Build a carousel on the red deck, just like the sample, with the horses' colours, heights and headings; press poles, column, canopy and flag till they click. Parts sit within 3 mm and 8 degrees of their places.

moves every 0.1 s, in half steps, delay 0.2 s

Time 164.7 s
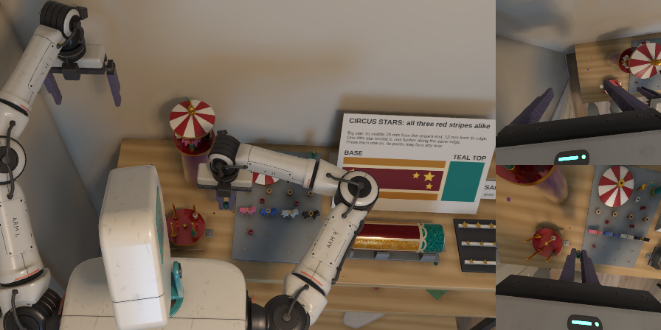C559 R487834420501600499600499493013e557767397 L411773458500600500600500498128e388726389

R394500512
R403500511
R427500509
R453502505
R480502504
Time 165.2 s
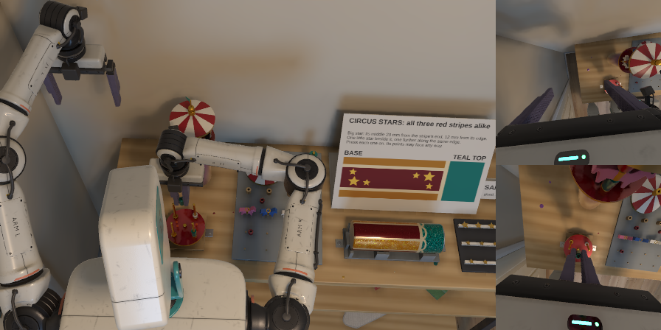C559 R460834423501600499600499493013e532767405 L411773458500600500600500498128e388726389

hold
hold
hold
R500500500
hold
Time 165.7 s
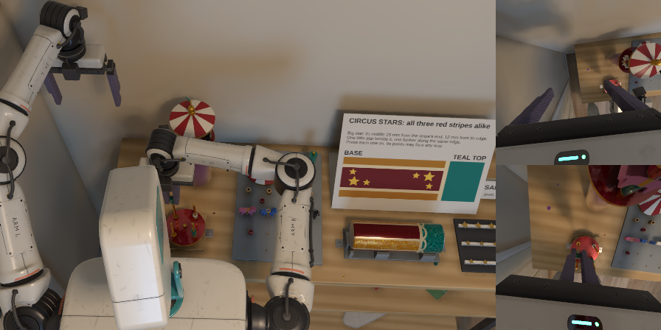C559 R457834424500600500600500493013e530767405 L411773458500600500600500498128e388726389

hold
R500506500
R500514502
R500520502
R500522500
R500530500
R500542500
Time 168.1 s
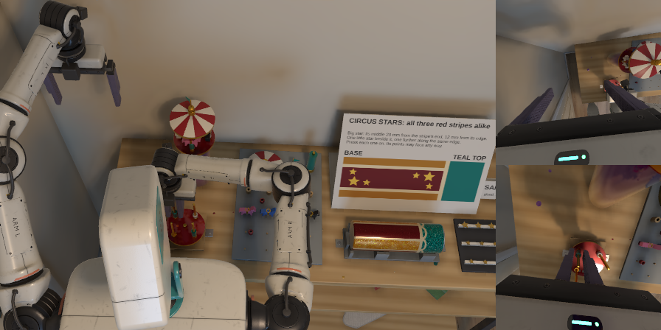C559 R457853424500600500600500493022e530777405 L411773458500600500600500498128e388726389

R500430500e502454498
R500434500e500462498
R504454500
R512476503
R535492507500502500500
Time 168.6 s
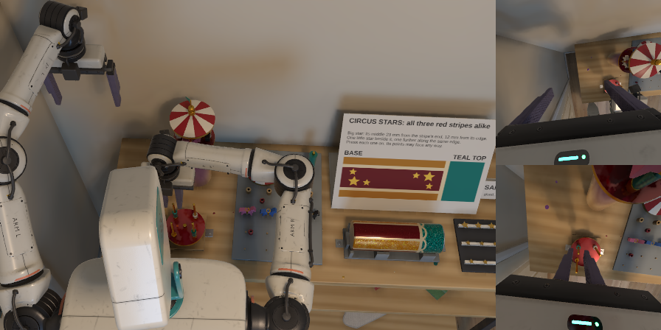C559 R457837424500600500600500493026e530768405 L411773458500600500600500498128e389726389

R561498516500504500500
R584502522498508500500
R600504528498510500500
R605512532500508500500
R607518535500508498500
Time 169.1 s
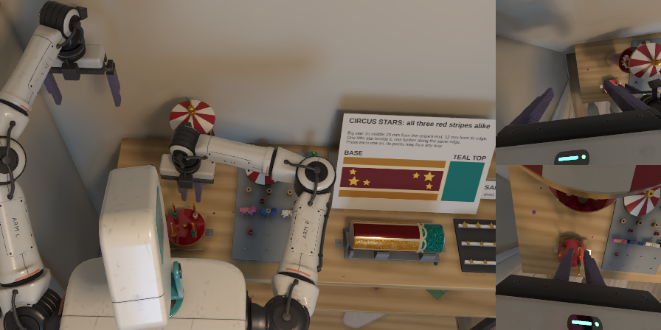C559 R475836429499600500599500488026e546768402 L411773458500600500600500498128e388726389

R605524538500510498500
R602526542500510498500
R600528544500508500500
R600530548500508500500
R599530552500510498500
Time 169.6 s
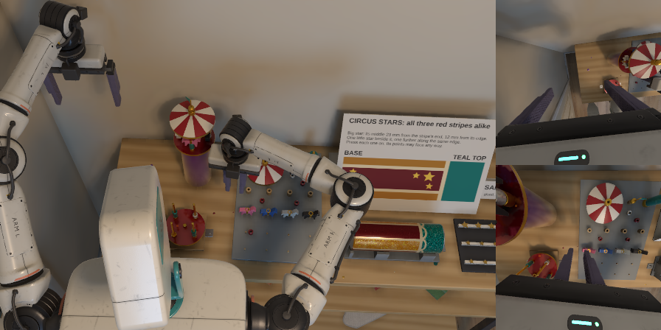C559 R504843439499600500598501480026e564772394 L411773458500600500600500498128e388726389

R597530554500510498500
R595528558500510498500e515506489
R593528557500510498500
R581528554502508500500
R566528545502506500500
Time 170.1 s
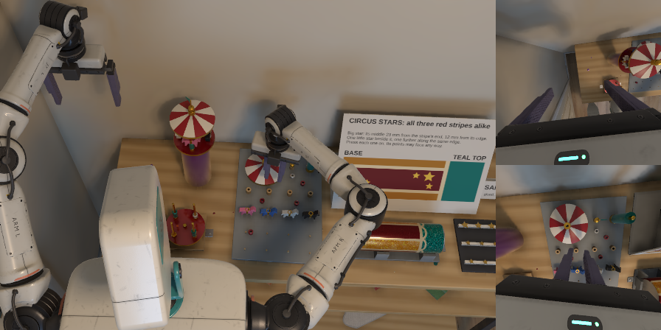C559 R531851454500600499596500471026e569776390 L411773458500600500600500498128e388726389

R541524530
R519522516502502498500
R505516507
R500508502
hold
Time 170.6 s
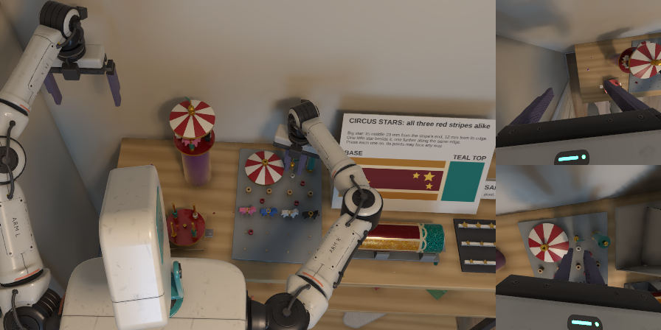C559 R541857461500600500595500468026e568779391 L411773458500600500600500498128e388726389

hold
hold
hold
R500508500
R500516500
R500532500
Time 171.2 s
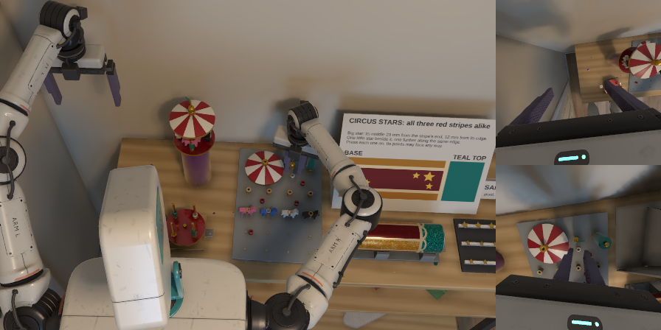C559 R541857461500600500595500468026e567780391 L411773458500600500600500498128e388726389

R500542502
R500538502
R500524500
hold
R500502500
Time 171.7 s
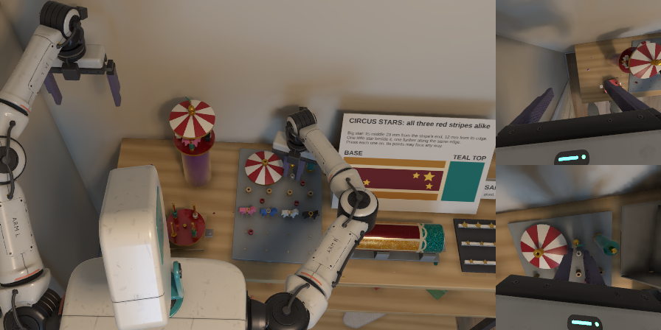C559 R541866461500600500595500468026e566784392 L411773458500600500600500498128e388726389

hold
R498500500500500500474
R498500500
hold
hold
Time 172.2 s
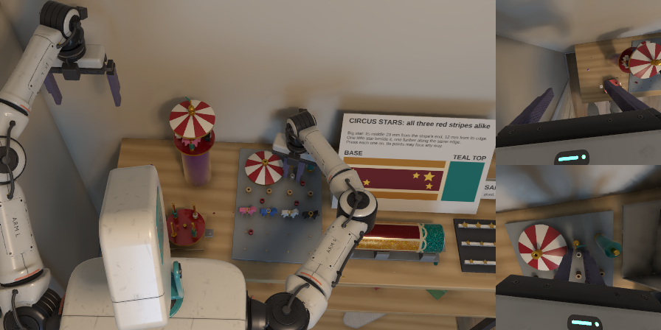C559 R541867461500600500595500468012e566784392 L411773458500600500600500498128e388726389

hold
hold
R500494500
R500484500
R500460500
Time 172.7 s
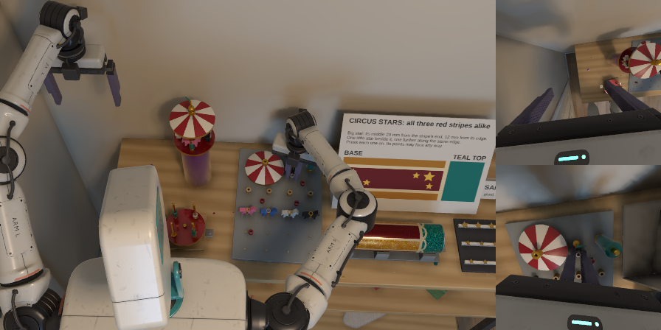C559 R541866461500600500595500468012e566784392 L411773458500600500600500498128e388726389

R498436498
R489420493
R475414484
R451412469
R430420457
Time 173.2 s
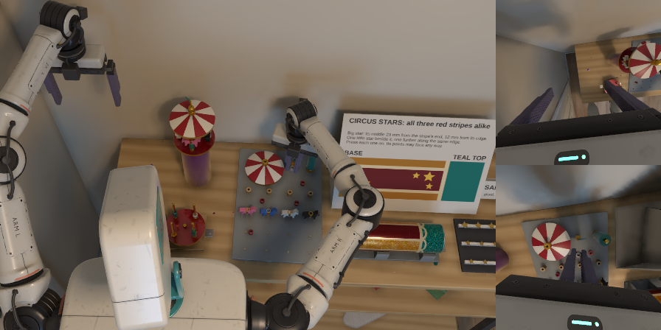C559 R538849459500600501595500468012e569776391 L411773458500600500600500498128e388726389

R417442448e496470502
R411464445e492476503
R411484445
R409496445
R409500445
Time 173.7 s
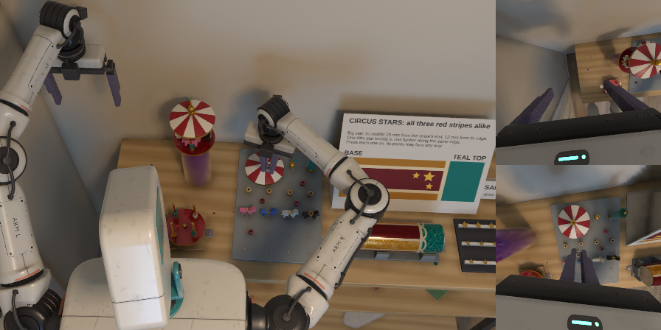C559 R516835446501600501595500468012e567769391 L411773458500600500600500498128e389726389

R411502443
R411502443
R409500445
R409500445
R411500445
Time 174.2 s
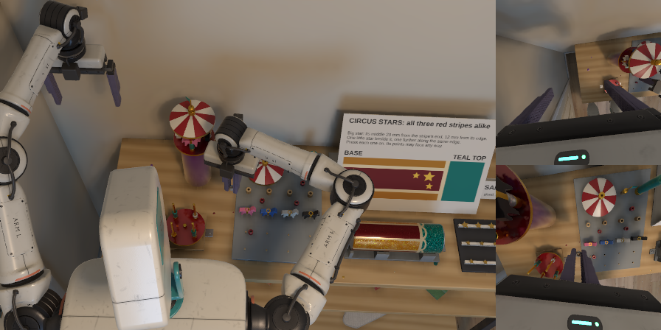C559 R491835431501600500595500468012e558768397 L411773458500600500600500498128e389726389

R411500445e442488522
R411500445
R413500445
R419502450
R439502462
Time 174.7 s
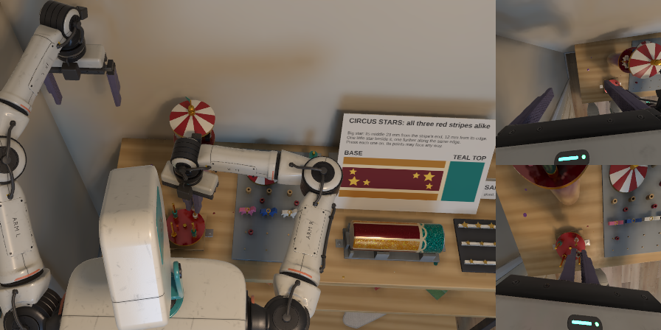C559 R467835416501600500595499468012e540766403 L411773458500600500600500498128e389726389

R460500476
R481500488
hold
R500500500
hold
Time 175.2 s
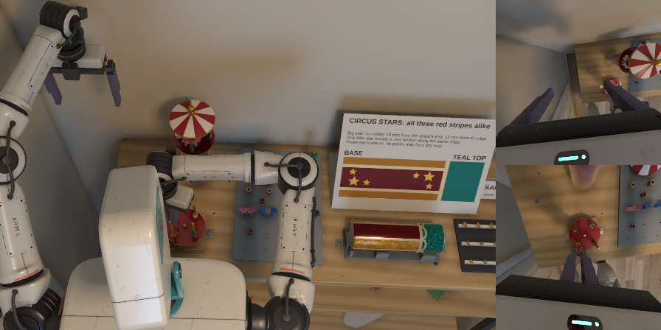C559 R457836410500600500595500468012e532766405 L411773458500600500600500498128e389726389

hold
R500508502
R502514502
R502518502
R502522500
R500532500
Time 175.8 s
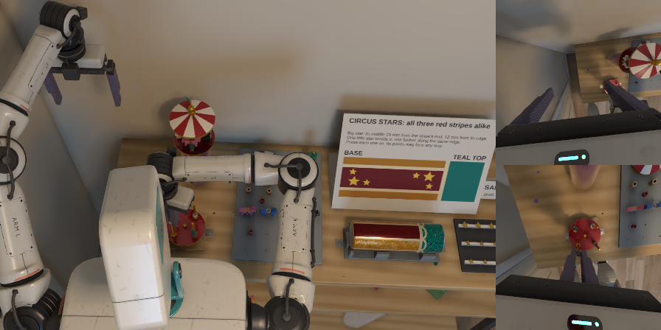C559 R457838410500600500595500468012e532767405 L411773458500600500600500498128e388726389

R500546500
R500552500
R500554500
R500548500
R498538500
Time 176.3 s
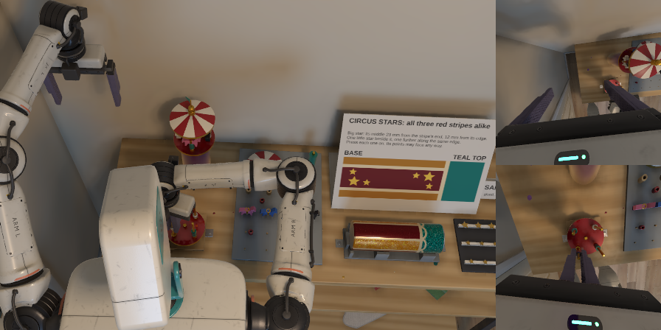C559 R457850410500600500595500468012e532774405 L411773458500600500600500498128e388726389

R500526500
R500516500500500500510
hold
hold
hold
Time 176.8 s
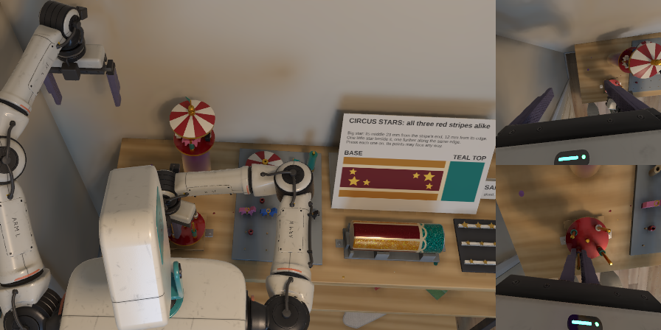C559 R457857410500600500595500468019e531777405 L411773458500600500600500498128e388726389

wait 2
R500494500
R500484500
R500460500
R500438500500500500504
R500428500
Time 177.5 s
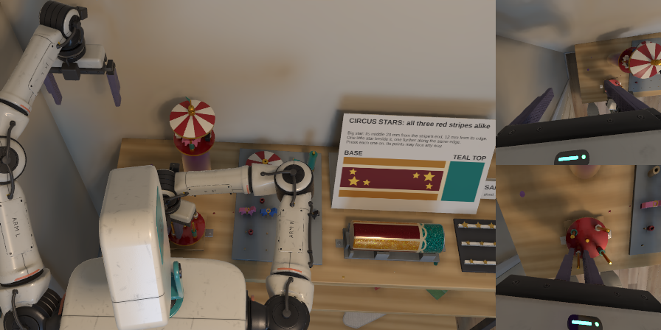C559 R457854410500600500595500468022e532775405 L411773458500600500600500498128e389726389

R500428500
R502446500
R506468501500504500500
R523486506500514500500
R545496514500526500500
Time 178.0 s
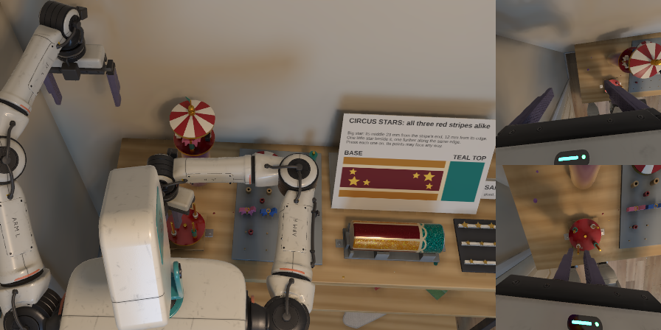C559 R458837410500600500595500468026e533767405 L411773458500600500600500498128e389726389

R574504523498542500500
R595508531498554500500
R607516535500560500500e593502469
R609524533500562500500
R609530533500562500500
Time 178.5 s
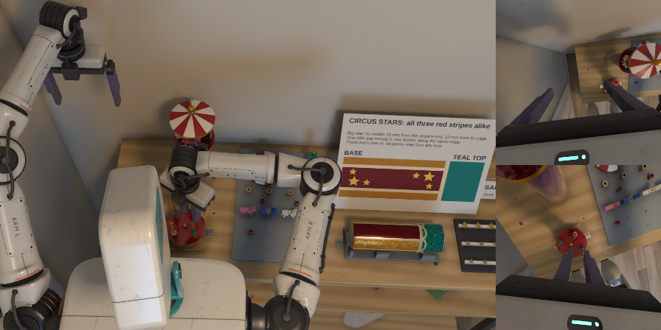C559 R476837416500600500577500436026e552767400 L411773458500600500600500498128e388726389

R609534535500562498500
R609534535500562498500
R607534533500562500500
R600534530500558500500
R586534527500548498500e538506466
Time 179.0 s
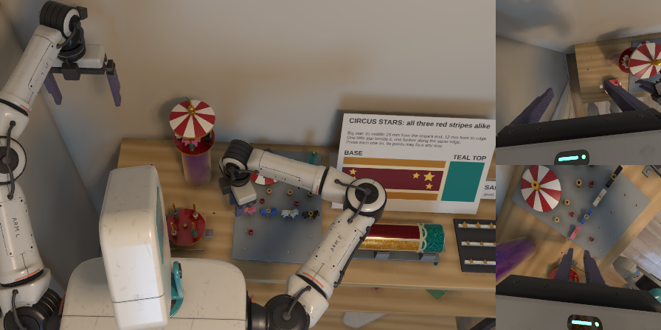C559 R506846425500600500528500404026e573772387 L411773458500600500600500498128e388726389

R556530520500532498500e520508482
R529524511500518498500e509510491
R512518503e502506498
R504510502
hold
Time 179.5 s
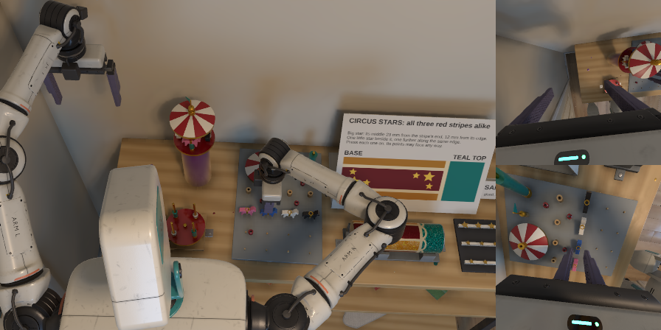C559 R522854430500600500495500400026e579775382 L411773458500600500600500498128e388726389

R498502500
hold
hold
R500506500
R498516498500502502500
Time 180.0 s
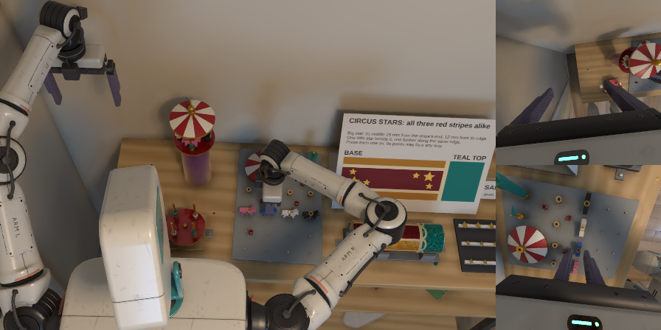C559 R522855430500600500495500400026e578775382 L411773458500600500600500498128e388726389

R498532498
R498542500500502500500
R500536500
R500522500
R500510500
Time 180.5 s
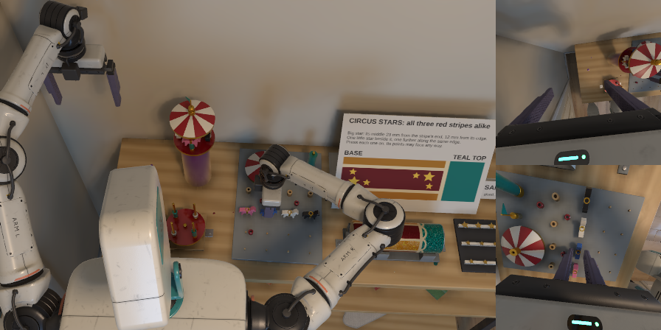C559 R522862430500600500494500400026e578778383 L411773458500600500600500498128e389726389

hold
hold
R500500500500500500474
hold
hold
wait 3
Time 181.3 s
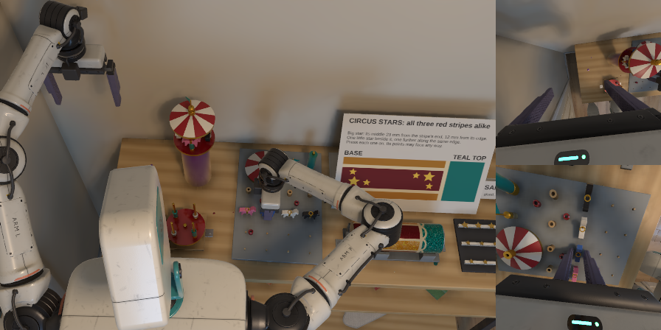C559 R522864430500600500494500400020e578779383 L411773458500600500600500498128e389726389

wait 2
R500492500
R500482500
R500460500
R498438500
R486422495500494500500
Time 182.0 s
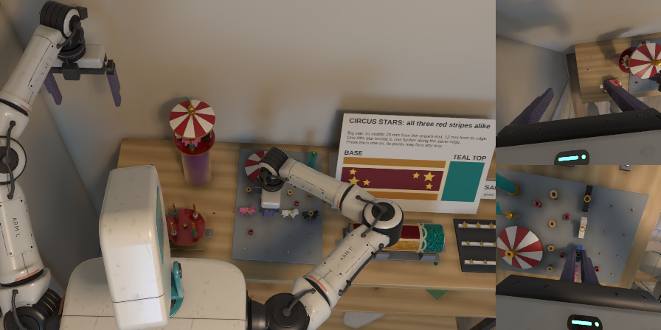C559 R522861430500600500494500400012e578777382 L411773458500600500600500498128e388726389

R471414487500486500500
R444414476500472500500e476456520
R419420468498462500500
R403440460498454498500
R398464458500452500500
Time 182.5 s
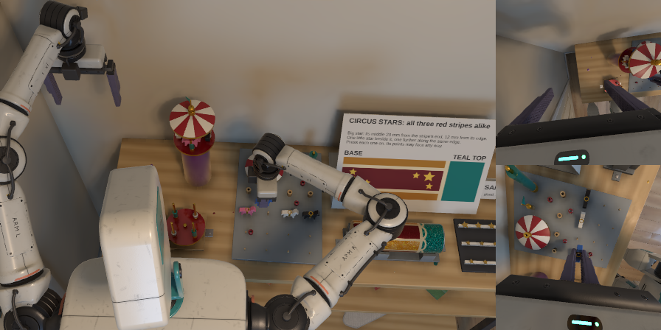C559 R513839426500600501509501400012e574767386 L411773458500600500600500498128e389726389

R396486458500452500500
R396496458498452502500
R399500460498454502500
R407500463500456502500
R429502471500466502500
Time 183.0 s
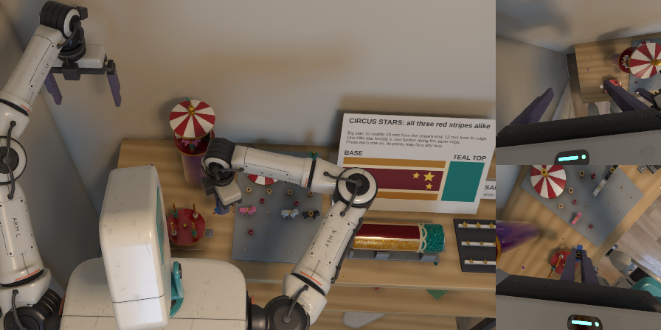C559 R485832415500600500552500414012e555764398 L411773458500600500600500498128e389726389

R454502481500478502500
R479500492
R494500499
hold
hold
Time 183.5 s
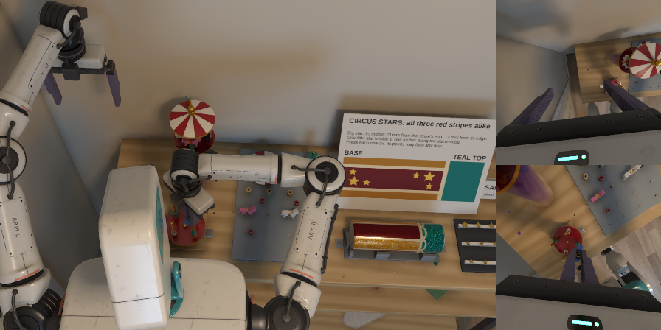C559 R471832410500600500569500428012e546765401 L411773458500600500600500498128e389726389

R500500500
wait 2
R500512500e498496500
R500522500e496504502
R500526500502498500500
R500528500
